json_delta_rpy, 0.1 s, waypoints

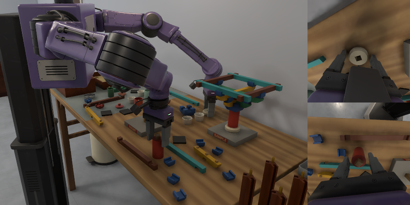R 349 -170 867, 0 0 -100, -68 73 0, 57. L 626 169 818, 0 0 -100, -7 -100 0, 75. Base. Camera 271 -943 1304, 8 93 -36, 100 -8 0

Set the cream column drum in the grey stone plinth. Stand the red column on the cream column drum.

{"right": {"position": {"x": -0.8, "y": -0.2, "z": -12.4}, "rotation": {"roll": 0.0, "pitch": -0.2, "yaw": 0.0}}, "left": {"position": {"x": -0.3, "y": 0.2, "z": -0.1}, "rotation": {"roll": 0.0, "pitch": -0.1, "yaw": 0.0}}}
